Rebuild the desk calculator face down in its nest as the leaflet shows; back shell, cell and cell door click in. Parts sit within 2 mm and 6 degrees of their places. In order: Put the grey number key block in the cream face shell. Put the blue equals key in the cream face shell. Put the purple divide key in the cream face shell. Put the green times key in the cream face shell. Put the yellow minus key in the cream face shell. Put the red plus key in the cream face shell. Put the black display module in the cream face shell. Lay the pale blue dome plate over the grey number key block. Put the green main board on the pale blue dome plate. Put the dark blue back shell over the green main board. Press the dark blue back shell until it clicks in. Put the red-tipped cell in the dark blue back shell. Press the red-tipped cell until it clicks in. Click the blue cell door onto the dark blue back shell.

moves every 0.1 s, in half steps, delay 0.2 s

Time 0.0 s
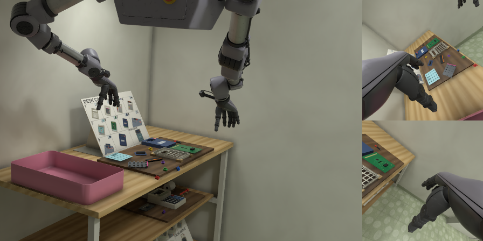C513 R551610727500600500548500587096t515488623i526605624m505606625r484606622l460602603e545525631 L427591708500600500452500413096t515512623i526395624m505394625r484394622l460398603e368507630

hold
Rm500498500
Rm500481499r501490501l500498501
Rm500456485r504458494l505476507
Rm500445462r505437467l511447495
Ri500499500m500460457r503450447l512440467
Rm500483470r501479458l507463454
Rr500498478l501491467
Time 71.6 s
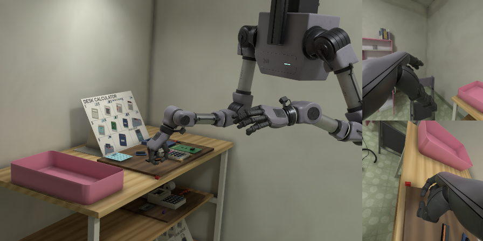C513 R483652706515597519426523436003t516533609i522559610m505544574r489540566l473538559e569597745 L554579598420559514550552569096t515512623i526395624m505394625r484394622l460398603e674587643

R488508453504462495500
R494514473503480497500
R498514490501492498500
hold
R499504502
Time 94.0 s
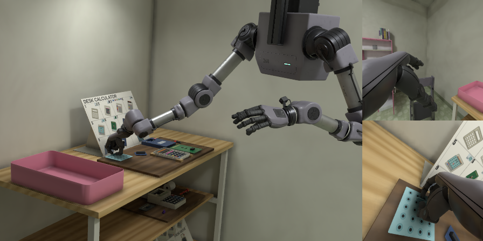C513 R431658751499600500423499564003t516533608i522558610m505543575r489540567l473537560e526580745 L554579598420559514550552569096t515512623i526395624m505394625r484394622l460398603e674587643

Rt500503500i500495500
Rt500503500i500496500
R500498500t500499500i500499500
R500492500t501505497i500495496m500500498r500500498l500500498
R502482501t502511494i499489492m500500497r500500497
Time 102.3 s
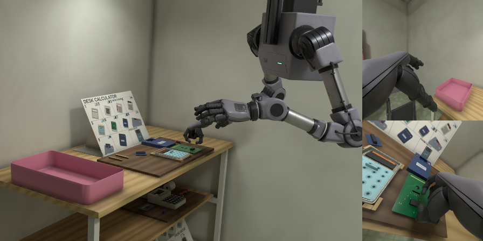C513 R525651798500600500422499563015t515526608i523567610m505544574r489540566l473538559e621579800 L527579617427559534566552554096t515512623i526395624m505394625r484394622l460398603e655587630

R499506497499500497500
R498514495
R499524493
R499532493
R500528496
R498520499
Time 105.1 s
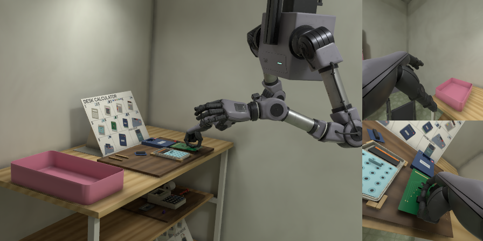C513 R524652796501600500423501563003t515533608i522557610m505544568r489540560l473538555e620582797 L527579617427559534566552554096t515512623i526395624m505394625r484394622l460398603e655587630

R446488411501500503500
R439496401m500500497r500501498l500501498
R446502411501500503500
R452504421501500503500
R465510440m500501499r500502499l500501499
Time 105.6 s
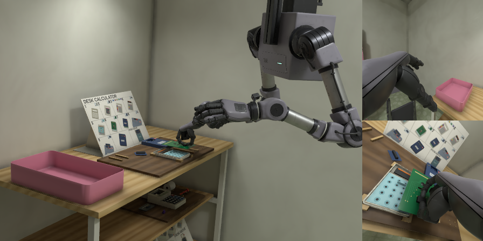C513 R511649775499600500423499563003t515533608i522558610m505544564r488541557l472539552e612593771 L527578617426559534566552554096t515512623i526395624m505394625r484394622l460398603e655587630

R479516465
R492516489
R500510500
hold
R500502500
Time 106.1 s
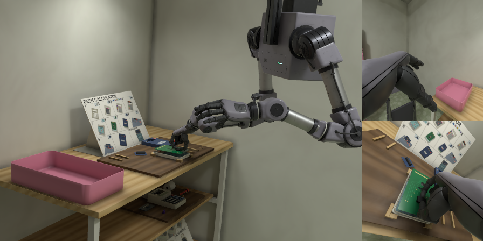C513 R506652767499600501423498563004t515533608i522558610m505545563r488543556l472540551e607595761 L527579617427559534566552554096t515512623i526395624m505394625r484394622l460398603e655587630

hold
hold
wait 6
R500500500503502499500
R498502499504504497500
R499504497504504495500
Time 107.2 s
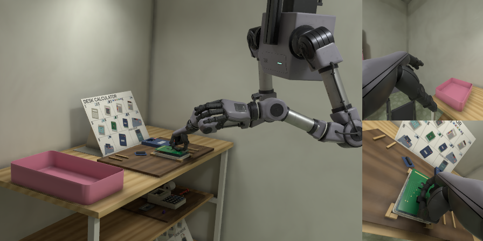C513 R506652767498600501423498563004t515533608i522558610m505545563r488543556l472540551e606595761 L527579617427559534566552554096t515512623i526395624m505394625r484394622l460398603e655587630

R498506499i499480485
R502506501502500496500
R502506501501500498500
hold
R501504498
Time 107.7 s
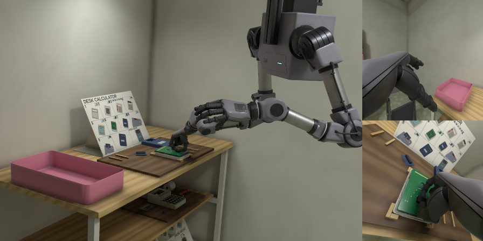C513 R506654767502600504424499565004t515533608i522557610m505545563r488543556l472540551e605596760 L527579617427559534566552554096t515512623i526395624m505394625r484394622l460398603e655587630

R498506499
hold
R497504501498500504500
R500504500497500505500
R502506501497500505500
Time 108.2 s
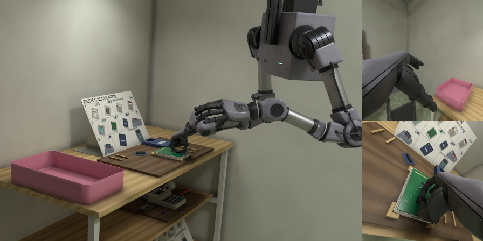C513 R506655766501600504424499565004t515533608i522557610m505545563r488543556l472540551e605596760 L527579617427559534566552554096t515512623i526395624m505394625r484394622l460398603e655587630

R502504501497500505500
R502504501
hold
hold
hold
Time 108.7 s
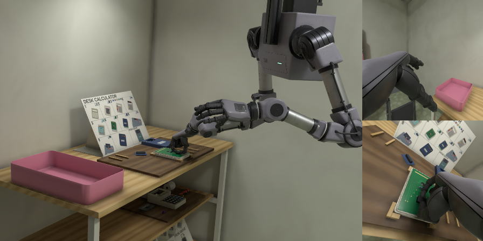C513 R506656767497600502424497565004t515533608i522558610m505545563r488543556l472540551e606596761 L527579617427559534566552554096t515512623i526395624m505394625r484394622l460398603e655587630

Rt502510495i499489493
Rt501500500i500499500
Rt500499500i500501500
Rt500499500
Rt500499500i500501500
Rt500499500i500501500
Rt500498500i500502500
hold
R500496500t500499500m500500501r500499501l500500501
R500486500t500501500i500501499m500499505r500498505l500499504
R492482512t501502500m500499506r500497506l501497505
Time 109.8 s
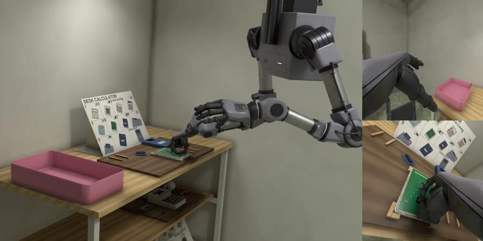C513 R506656767497600502424497565008t515529608i522561611m505545563r488543556l472540551e606596761 L527579617427559534566552554096t515512623i526395624m505394625r484394622l460398603e655587630

R478482531m500500506r500498507l501498506
R461486557m500500506r500499505
R450492576t500501500m500500505r500500504l500500503
R443496588501498498500
R440496591m500500502
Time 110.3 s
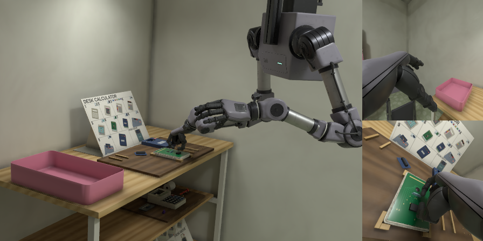C513 R500652774497600502424497565007t516531608i522561610m505544572r489540564l473538558e600596771 L527579617427559534566552554096t515512623i526395624m505394625r484394622l460398603e655587630

R440498591
R441498589498500499500
R441498589
R439496593500498500500
R441496589
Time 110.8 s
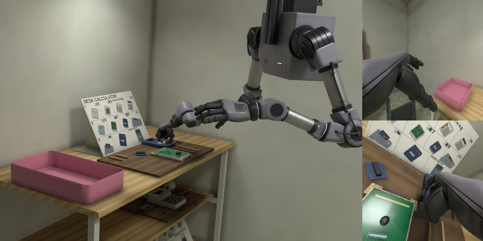C513 R483652801499600501423499564006t515532608i522562610m505544574r489540566l473538559e584591791 L527579617427559534566552554096t515512623i526395624m505394625r484394622l460398603e655587630

R441496589501500498500
R444498582
R452498570500500500500
R466498552
R477500538
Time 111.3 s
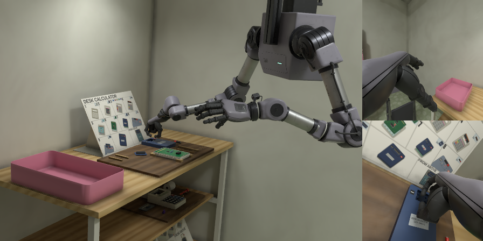C513 R469651821500600500423500564006t515532608i522562610m505544574r489540566l473538559e567584799 L527579617427559534566552554096t515512623i526395624m505394625r484394622l460398603e655587630

R487500522
R493502510
R499502502
R501502498
hold
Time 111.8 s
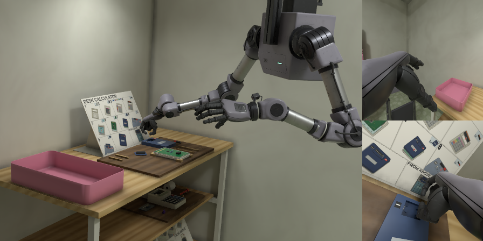C513 R465651828500600500423500563006t515532608i522562610m505544574r489540566l473538559e562582799 L527579617427559534566552554096t515512623i526395624m505394625r484394622l460398603e655587630

R500500500500498500500
hold
R500500500
R499504497t500499500i500501500
R497510496
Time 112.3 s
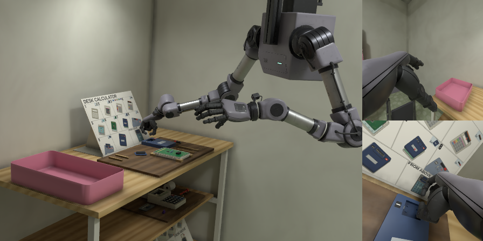C513 R465651828500600500422500563006t515532608i522562610m505544574r489540566l473538559e563582799 L527579617427559534566552554096t515512623i526395624m505394625r484394622l460398603e655587630

R496520494
R496530494t500499500
R496530494
R497524496
R500516500
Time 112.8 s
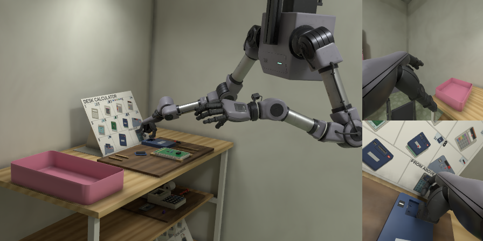C513 R464656827500600500422500563008t515531608i522562610m505544574r489540566l473538559e560583795 L527579617427559534566552554096t515512623i526395624m505394625r484394622l460398603e655587630

R499508502
hold
R502504501
hold
hold
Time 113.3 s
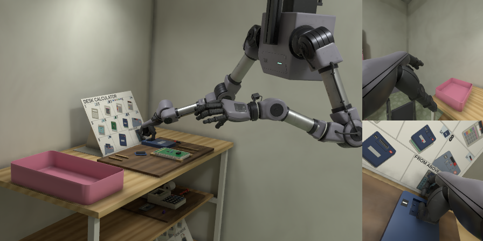C513 R464659827500600500422500563008t515530608i522562610m505544574r489540566l473538559e558583793 L527579617427559534566552554096t515512623i526395624m505394625r484394622l460398603e655587630

R503502499t500504500i500496500
Rt500506500i499495500
R502502501500500500500i499495500
Ri499495500
Rt500502500i499495500
R500500500t500498500i500499500
Rt501509495i499491494m500500498r500500499l500500499
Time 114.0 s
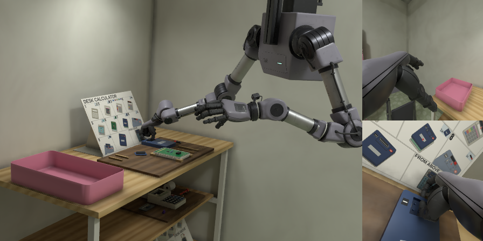C513 R464659827500600500422500563000t515535609i522555611m505544574r489540566l473538559e558583793 L527579617427559534566552554096t515512623i526395624m505394625r484394622l460398603e655587630

Rt504519488i499483486m500500497r500500497l500500497
Rt505526483i498478481m500500497
Rm500500497r500500497l500500498
R500494500t505526483i498476480m500500497r500500497l500500498
R500486500m500500497l500500498
R500474500m500500497r500500497l500500498
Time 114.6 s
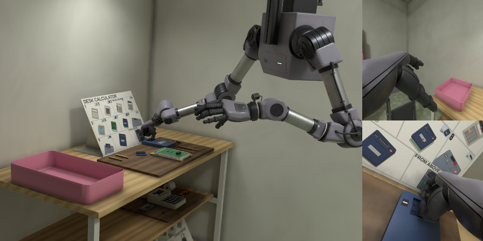C513 R464659827500600500422500563000t515537608i522555609m505544570r489540562l473538556e559583794 L527579617427559534566552554096t515512623i526395624m505394625r484394622l460398603e655587630

R500458500
R506452483m500500497r500501497l500501498
R519458452500500500500
R532474422m500500497r500501498l500501498
R537490407500500500500
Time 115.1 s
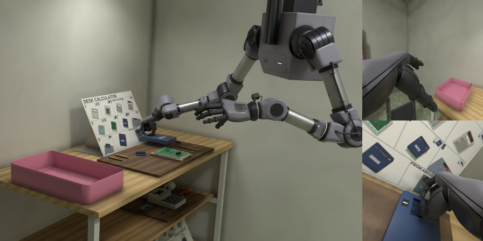C513 R465650825500600500422499563000t515537608i522555610m505544566r488541558l473538553e565583798 L527579617427559534566552554096t515512623i526395624m505394625r484394622l460398603e655587630

R539498403501500503500
R540500401m500501499r500501499l500501499
R540502401
R539502403500500500500
R534504412
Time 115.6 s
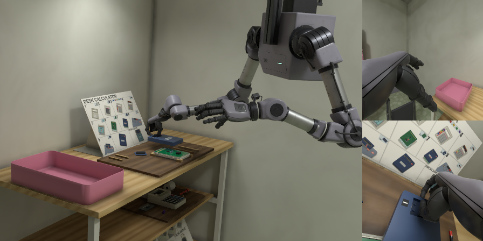C513 R475647800498600502422497563000t515537608i522555610m505544563r488542556l472540551e578591788 L527579617427559534566552554096t515512623i526395624m505394625r484394622l460398603e655587630

R531506424501500503500
R522510446
R511518472
R504518491
R500510500
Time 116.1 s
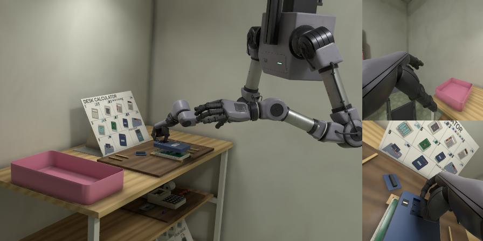C513 R483649781496600502423495563000t515537608i522555610m505545563r488543556l472540551e585596774 L527579617427559534566552554096t515512623i526395624m505394625r484394622l460398603e655587630

R500504500
hold
hold
hold
hold
hold
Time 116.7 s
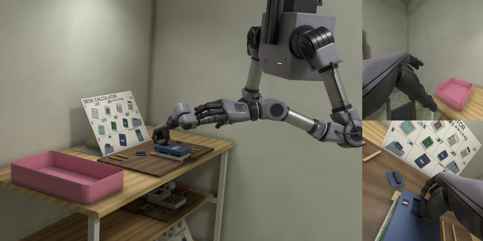C513 R483651781496600502422496563000t515537608i522555610m505545563r488543556l472540551e585596773 L527579617427559534566552554096t515512623i526395624m505394625r484394622l460398603e655587630

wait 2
R498500495503504499500i498475478
R496500489505506498500
R496502489505504498500
R497502496504502500500
R500504500
hold
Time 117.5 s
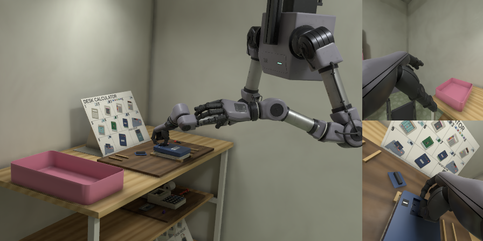C513 R482651779497600506424494565000t515537608i522555610m505545563r488543556l472540551e583596770 L527579617427559534566552554096t515512623i526395624m505394625r484394622l460398603e655587630

R500504500
R501504503
R500506504498500499500
R498506504497500501500
R497506501497500501500
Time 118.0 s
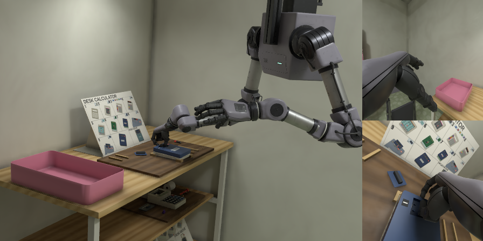C513 R482653780497600506425494565000t515537608i522555610m505545563r488543556l472540551e583596770 L527579617427559534566552554096t515512623i526395624m505394625r484394622l460398603e655587630

R500506500496500500500
R500506500
R500504500
R500504500
hold
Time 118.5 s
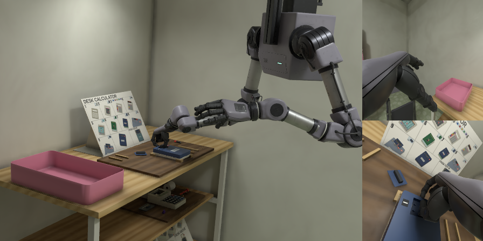C513 R482654780497600503425495565000t515537608i522555610m505545563r488543556l472540551e583596771 L527579617427559534566552554096t515512623i526395624m505394625r484394622l460398603e655587630

hold
R501500498
hold
Rt506525483i498475477
R500500500t505520489i499480484
Rt501507497i499492496
Rt500499500i500501500
hold
Rt500499500i500501500
Rt500499500i500501500
Rt500497500i500503500
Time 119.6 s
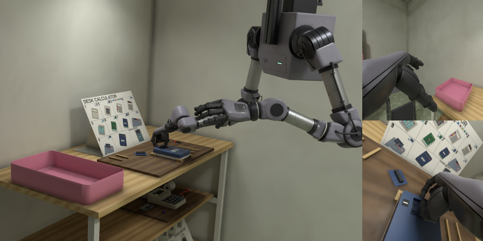C513 R482655780497600503425495565000t514535608i522556610m505545563r488543556l472540551e583596770 L527579617427559534566552554096t515512623i526395624m505394625r484394622l460398603e655587630

Rt500496500i500504500
Ri500502500
Rt500497500
hold
R500502500t500497500
R500500500
R500496500
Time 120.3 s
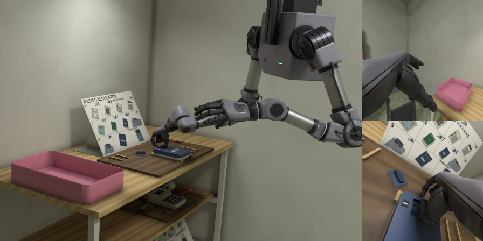C513 R482655780497600503424495565005t514533607i522559610m505545563r488543556l472540551e583596771 L527579617427559534566552554096t515512623i526395624m505394625r484394622l460398603e655587630

R503492499
R503486499
R503482499t500502501i500501500m500499504r500499504l500499503
R515486492498498499500t501503501m500499506r500498506l501498505
R531494482497498496500i500500499m500500506r500497507l501498506
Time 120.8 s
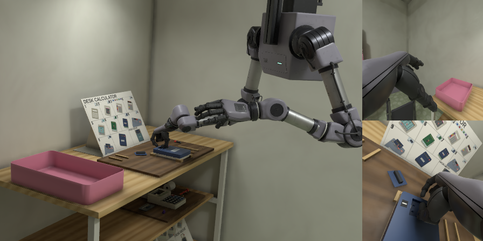C513 R482652780497600503424495565007t514530608i522559610m505545563r488542556l472540551e584596771 L527579617427559534566552554096t515512623i526395624m505394625r484394622l460398603e655587630

R558500468495498496500m500500506r500499505l500499505
R575502461495498496500m500500505r500500504l500500504
R566508466497496496500m500499504
R539516479m500500502
R516522490498498499500r500500501
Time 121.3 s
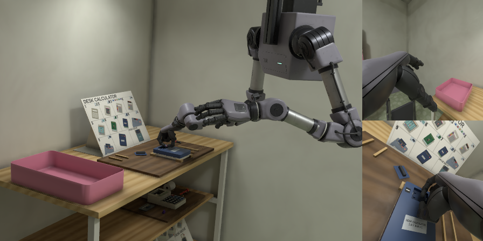C513 R495651773499600501423499564004t515533609i522560609m505544573r489540565l473538559e596596767 L527579617427559534566552554096t515512623i526395624m505394625r484394622l460398603e655587630

R505524498498500499500
R504528500
R505534498t501502500i500499500
Rt501506499i499495499m500500498r500500498l500500498
R508532497t502512498i499491497m500500497r500500497
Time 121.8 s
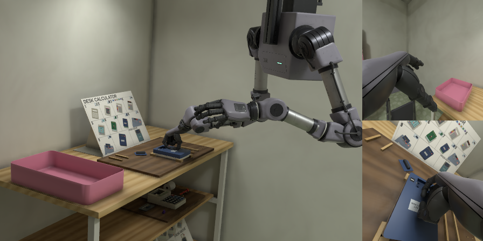C513 R498654771499600500422499563004t515532606i522559607m505544574r489540566l473538559e598596766 L527579617427559534566552554096t515512623i526395624m505394625r484394622l460398603e655587630

Rt503518495i499486494m500500497r500500497l500500497
Ri499490496m500500497r500500497
Rt502507500i500496499m500500497r500500497l500500498
Rt501504501i500499501m500500497r500500497l500500498
R509524500t501502502i500500502
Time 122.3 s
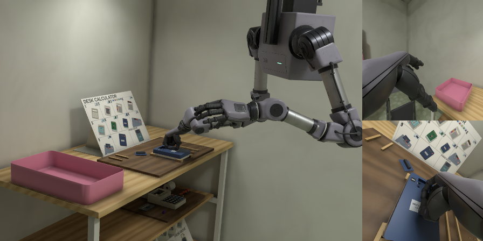C513 R497655771498600500422499563000t516540603i521552604m505544570r489540562l473538556e598596766 L527579617427559534566552554096t515512623i526395624m505394625r484394622l460398603e655587630

R509516500t500499503i500503503m500499500r500500501l500501500
R508502502500498496500t500494504i501507504m500500504r500500504l500500503
R507482517500490496500t500490505i501510505m500500506r500500506l500500505
R505464540501476498500t499489504i501510504m500500505l500499504
R500468573500456500500m500500503
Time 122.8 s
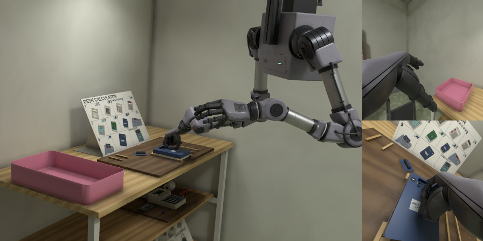C513 R498654771500600499422500562000t516538605i522555607m505543570r489540563l473538557e599596768 L527579617427559534566552554096t515512623i526395624m505394625r484394622l460398603e655587630

R500486596500438500500
R501496607500430500500
R502498610500428500500
R501498607498430499500
R500500605498432499500t500501500
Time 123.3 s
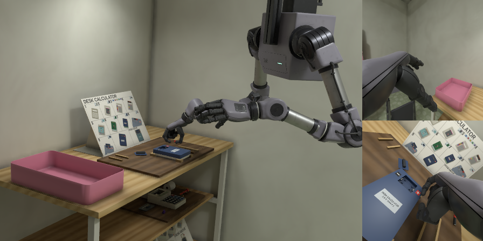C513 R499649792500600500402500519009t515529608i522563610m505543574r489540566l473537560e601581808 L527578617427559534566552554096t515512623i526395624m505394625r484394622l460398603e655587630

R499498589497444501500
R499498571499456502500
R500500563500460500500
R500500563500462500500
R500500560500464500500
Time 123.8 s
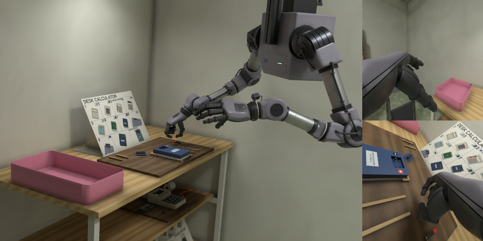C513 R499649815501600500406501467009t515530608i522563610m505543574r489540566l473537560e589557831 L527579617427559534566552554096t515512623i526395624m505394625r484394622l460398603e655587630

R500500558500464500500
R500500554499464497500
R500500560499460497500
R500504569498454499500
R500512554497462501500
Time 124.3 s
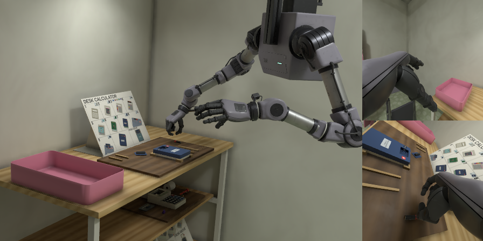C513 R499649831501600501421501438008t515530608i522563610m505543574r489540566l473537560e577551834 L527579617427559534566552554096t515512623i526395624m505394625r484394622l460398603e655587630

R502522523498478499500
R503522504
R503514499
hold
hold
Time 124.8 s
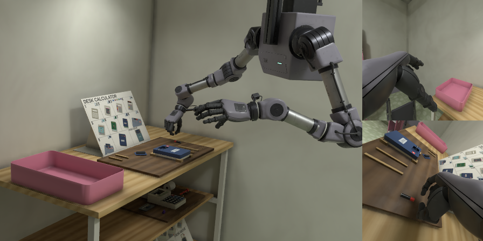C513 R499653840500600499437500422008t515530608i522563610m505543574r489540566l473537560e568559827 L527578617427559534566552554096t515512623i526395624m505394625r484394622l460398603e655587630

hold
R505504494
R514510485
R525522477502502501500
R528530474
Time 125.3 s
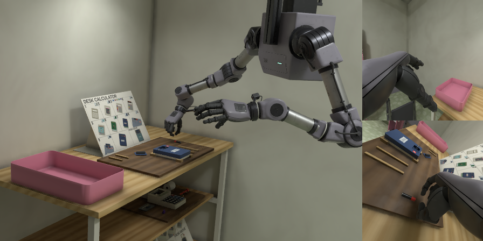C513 R500654839501600500437500422008t515530608i522563610m505543574r489540566l473537560e570559827 L527579617427559534566552554096t515512623i526395624m505394625r484394622l460398603e655587630

R520530481
R508524493
R500514500
R498506499
hold
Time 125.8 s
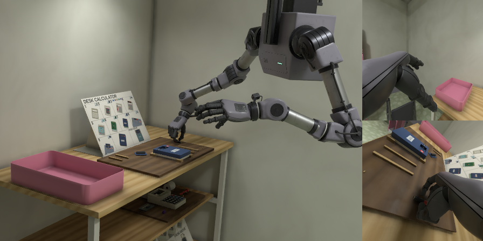C513 R505660835500600500436500423008t515530608i522563610m505543574r489540566l473537560e573562826 L527579617427559534566552554096t515512623i526395624m505394625r484394622l460398603e655587630

hold
hold
Rt500501500i500498500
Rt500504500i499495500
hold
Rt500504500i499495500
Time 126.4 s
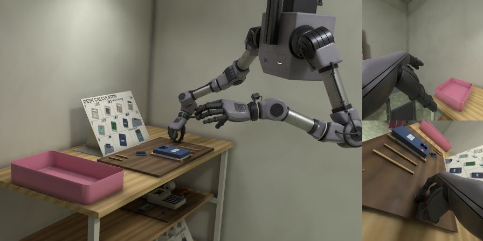C513 R504661835500600500436500423006t515531608i522561610m505543574r489540566l473537560e573562826 L527579617427559534566552554096t515512623i526395624m505394625r484394622l460398603e655587630

Ri499495500
Rt500502500i499495500
Rt500503500i499495500
Rt500501500i500500499
Rt501502498i500498498m500500499
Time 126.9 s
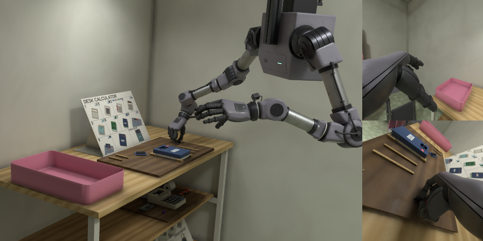C513 R504660835500600500436500423000t515535609i521554610m505543574r489540566l473537560e573562826 L527579617427559534566552554096t515512623i526395624m505394625r484394622l460398603e655587630

Rt501504497i500495497m500500497r500500498l500500498
R500498500t501506497i499493497r500500497
R500492500m500500497r500500497l500500497
R499482502t501507497i499493496m500500497r500500497
R499464502m500500497r500500497l500500498
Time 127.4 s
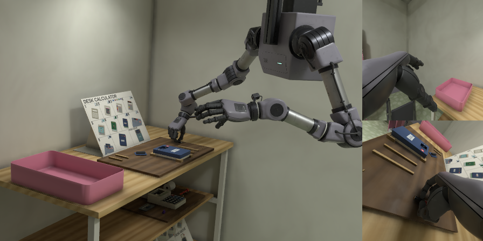C513 R504660835500600500436501423000t515535608i521554610m505543571r489540563l473537557e574561826 L527579617427559534566552554096t515512623i526395624m505394625r484394622l460398603e655587630

R498448499499504502500m500500497r500500497l500500498
R492446476500520500500
R485454453500538500500m500500497r500501497l500500498
R486474442500542500500
R486490446497538501500m500500497r500501498l500501498
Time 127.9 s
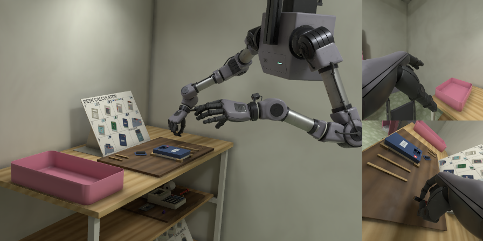C513 R503649830500600501426501433000t515535608i521554610m505544567r489541559l473537554e578547836 L527579617427559534566552554096t515512623i526395624m505394625r484394622l460398603e655587630

R486500451497536501500
R484500450499538502500m500501498r500501499
R485500448499538502500r500501499l500501499
R483500447499540502500
R481502444501544503500
